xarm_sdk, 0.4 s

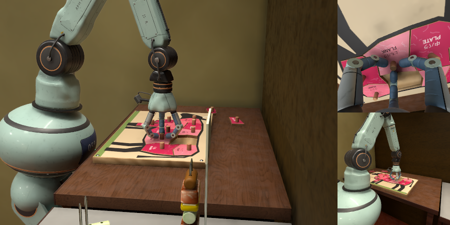R 323 -60 29, -1 1 -100, 75 66 -1, 27, tips 0 -22 132, 19 11 132, -18 10 133. Base. Camera 524 -1312 424, -14 96 -24, 99 14 0
arm.set_servo_cartesian([323.1, -59.5, 28.7, -179.6, -0.7, 131.1])
arm.set_gripper_position(160)
arm.move_thumb(0.0, -21.8, 132.3)
arm.move_index(18.5, 10.7, 132.1)
arm.move_middle(-18.1, 10.5, 132.8)
base.move(0.0, 0.0, 0.0)

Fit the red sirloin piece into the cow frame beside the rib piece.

arm.set_servo_cartesian([332.1, -48.5, 53.7, -179.6, -0.7, 128.3])
arm.move_thumb(0.0, -22.3, 132.0)
arm.move_index(19.5, 10.9, 132.1)
arm.move_middle(-18.0, 10.3, 132.9)
